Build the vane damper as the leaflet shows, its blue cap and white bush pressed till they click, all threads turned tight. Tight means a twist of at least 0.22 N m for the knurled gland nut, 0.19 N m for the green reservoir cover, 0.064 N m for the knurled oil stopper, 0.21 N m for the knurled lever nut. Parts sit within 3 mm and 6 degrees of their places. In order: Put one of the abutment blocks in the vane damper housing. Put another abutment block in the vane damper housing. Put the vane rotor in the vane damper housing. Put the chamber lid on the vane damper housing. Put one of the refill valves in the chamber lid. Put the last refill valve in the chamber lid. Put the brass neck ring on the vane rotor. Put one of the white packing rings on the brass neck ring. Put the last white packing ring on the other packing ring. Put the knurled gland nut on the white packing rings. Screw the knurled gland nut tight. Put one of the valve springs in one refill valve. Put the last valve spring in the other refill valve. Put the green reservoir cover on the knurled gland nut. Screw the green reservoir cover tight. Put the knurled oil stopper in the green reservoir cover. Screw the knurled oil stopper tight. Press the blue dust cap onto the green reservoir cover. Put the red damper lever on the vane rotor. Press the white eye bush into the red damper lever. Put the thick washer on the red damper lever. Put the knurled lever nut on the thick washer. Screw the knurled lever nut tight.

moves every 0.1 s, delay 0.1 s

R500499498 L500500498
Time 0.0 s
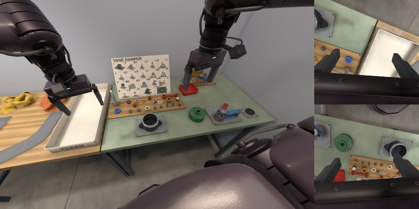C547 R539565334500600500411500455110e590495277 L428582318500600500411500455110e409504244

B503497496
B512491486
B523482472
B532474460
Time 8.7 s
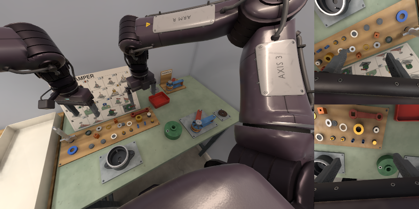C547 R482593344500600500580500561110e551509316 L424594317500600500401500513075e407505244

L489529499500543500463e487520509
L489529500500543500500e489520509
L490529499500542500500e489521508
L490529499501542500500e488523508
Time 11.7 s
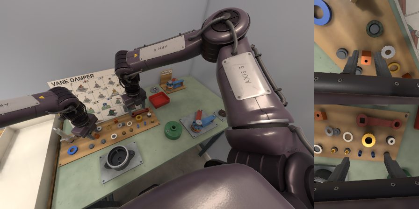C547 R471618343500600500579500561070e540521323 L412640318500600500518500598033e394536253

R497509499
R500502499
hold
hold
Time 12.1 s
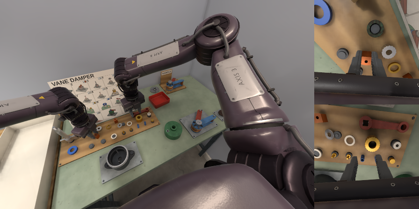C547 R469622343500600501579500561032e537523324 L412640317500600500518500598020e393536253

hold
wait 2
L501497499
L501491499
L502484499
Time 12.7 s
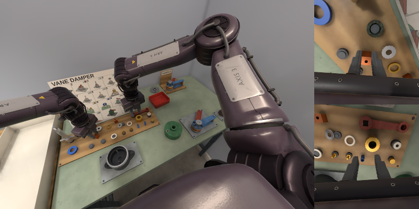C547 R469622343500600501579500561032e537523324 L412640317500600500518500598020e394536253

L505476495500502500500
L511472491500506500500
L522477483500513500500e502483493
L532484475500519500500e502484493
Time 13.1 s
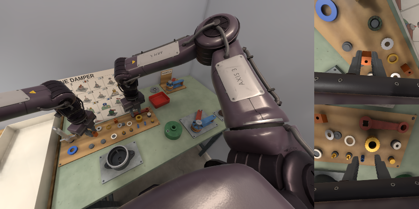C547 R469622343500600501579500561032e537523324 L415631316500600500522500598020e393531250

L537488470500522500500e502488494
L540489469500523500500e503489496
L540489468499524500500e505489498
L541489469499525500500e506490501
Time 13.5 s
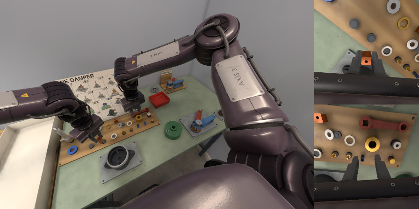C547 R469622343500600501579500561032e537523324 L430625304499600501552500585020e394524246

L541491469500524499500e508490502
L540493469500523499500
L536498471499522500500
L530503476499519500500
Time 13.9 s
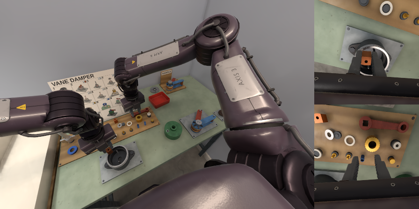C547 R469622343500600501579500561032e537523324 L448621291500600501580500560020e397519247

L519508486500511500500
L508511493
L502508497
hold
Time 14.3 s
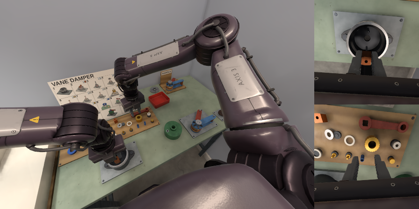C547 R469622343499600501579500561032e536523324 L457624284499600500589500545020e400520251

hold
L501499498
hold
hold
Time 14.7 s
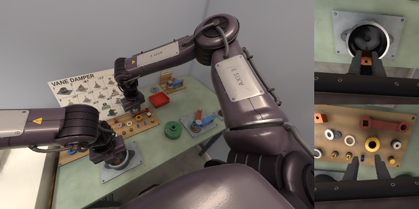C547 R469622343500600501579500561032e537523324 L457625284500600500589500545020e400520252

hold
R501499500
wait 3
L500499500
L500500501
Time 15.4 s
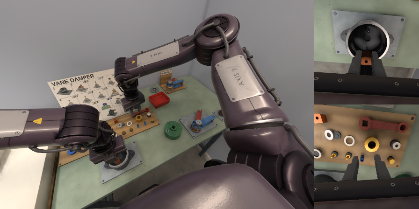C547 R469622343500600501579500561032e537523324 L457625284500600500589500545020e400520252

L500501501
L500501500
L500502499
L501503499
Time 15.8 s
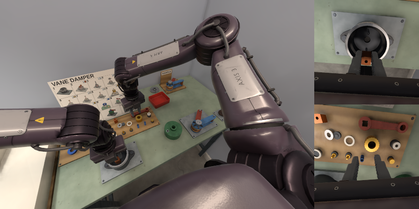C547 R469622343500600501579500561032e537523324 L457626285500600500589500545020e400521252

L501504499
L500505499
L500505499
L501504499
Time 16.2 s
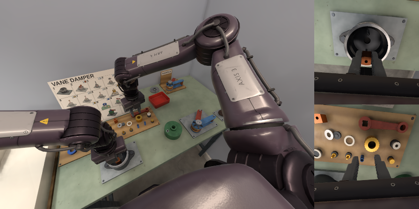C547 R469622343500600501579500561032e537523324 L457628285500600500589500545020e400522253

L501504499
L500505499
L500505499
L501504499
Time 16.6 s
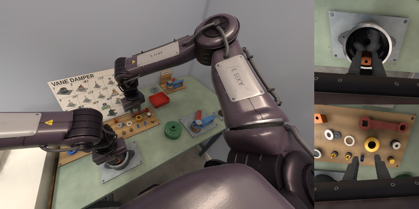C547 R469622343500600501579500561032e537523324 L457631284500600500589500545020e400523254

L501504499
L501504499
L500505499
L500505499
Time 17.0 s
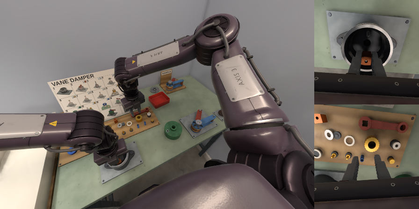C547 R469622343500600501579500561032e537523324 L457633285500600500589500545020e401525255

L500504499
L500504499
L501505499e502501503
L501505499
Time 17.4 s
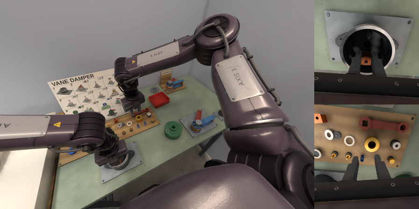C547 R469622343500600501579500561032e537523324 L457635285500600500589500545020e401526256

L500503499
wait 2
L500499499
hold
R500499499
hold
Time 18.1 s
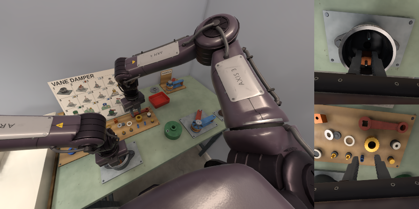C547 R469622343500600501579500561032e537523324 L457636285500600500589500545020e401526257

L501500499500500500510
L501500499500500500505
hold
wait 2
L500499499
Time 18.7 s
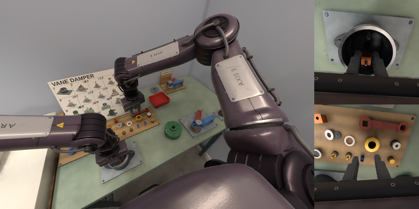C547 R469622343500600501579500561032e537523324 L457636285500600500589500545025e401526257

L500496499
L500490499
L499482499
L496473501500501500500
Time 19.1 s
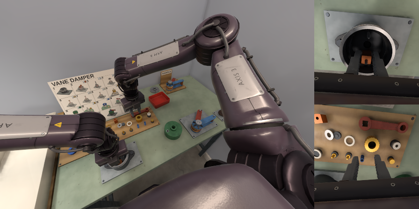C547 R469622343500600501579500561032e537523324 L457635284500600500589500545025e401525256

R498500499 L489470503500506500503
R491501499 L476475508500515500500
R479503498 L464483512500522500500
R465505498 L457486515500526499500e489490475
